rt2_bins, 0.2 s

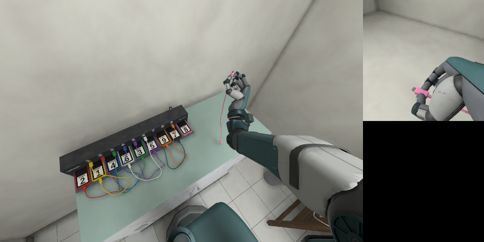R 336 512 481, -15 86 49, 99 17 0, 1, tips 19 35 106, 18 58 108, 6 46 62. Base. Head 60 55. Camera -24 236 784, 29 50 -82, 87 -50 0

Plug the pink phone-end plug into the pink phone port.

0 128 127 144 134 128 129 255 128 128 128 128 128 128 128 128 128 128 128 128 128 128
